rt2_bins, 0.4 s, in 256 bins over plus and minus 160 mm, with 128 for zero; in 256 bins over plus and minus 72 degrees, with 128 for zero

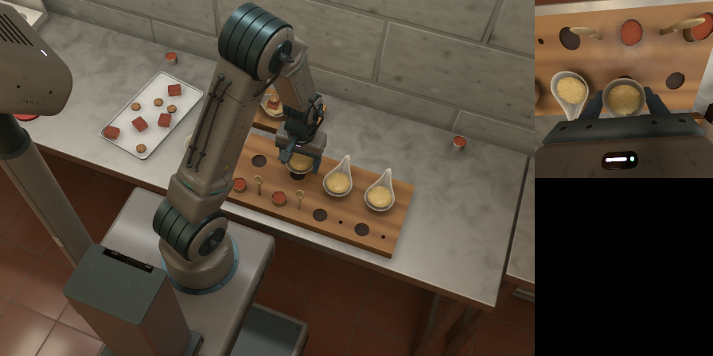R 399 -99 74, 1 -1 -100, -3 100 -1, 71. Base. Camera -364 -349 1279, 49 22 -85, 39 -92 -1

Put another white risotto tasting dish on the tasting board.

0 123 130 121 128 128 126 101 128 128 128
